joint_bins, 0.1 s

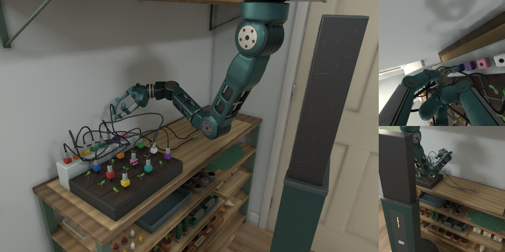R joints 21 17 95 73 -57 142, 611 12 1071, 50 63 -60, -72 -9 -69, 16, tips 0 -12 154, -19 -11 99, -13 7 150. Torso joints 774. Base. Camera -101 779 1476, 41 -82 -41, -89 -46 3

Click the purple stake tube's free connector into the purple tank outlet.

129 130 115 131 128 134 1 128 128 128 128 128 128 128 128 128 128 128 128 128
